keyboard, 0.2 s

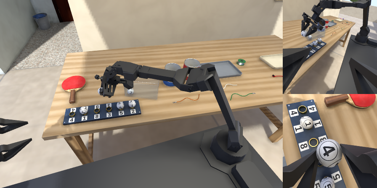R -196 547 562, -49 85 20, -5 -26 97, 36. L -360 427 253, 78 28 56, 56 7 -83, 66. Camera 689, 0 71 70, 100 0 0

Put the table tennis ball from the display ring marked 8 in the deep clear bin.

R> d32 r8 w28 i4 q6 l8 x1
